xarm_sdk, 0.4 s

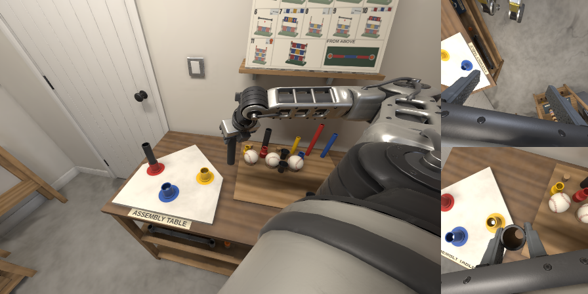R 388 -381 260, 47 -18 -87, -36 -93 0, 32. L 292 178 570, 0 0 -100, 0 100 0, 110. Base. Head -43 40. Camera 102 -58 586, 56 -52 -64, -68 -73 0
right.set_servo_cartesian([388.5, -380.7, 260.1, 180.0, -30.1, -21.1])
right.set_gripper_position(250)
left.set_servo_cartesian([292.0, 177.5, 570.4, -180.0, 0.0, -179.9])
left.set_gripper_position(850)
base.move(0.0, 0.0, 0.0)
head.move(-43.0, 40.1)

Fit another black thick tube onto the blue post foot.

right.set_servo_cartesian([434.5, -289.9, 248.6, 180.3, -30.1, -9.7])
right.set_gripper_position(2)
left.set_servo_cartesian([292.3, 177.4, 570.4, -179.9, 0.0, -179.9])
head.move(-42.9, 40.0)
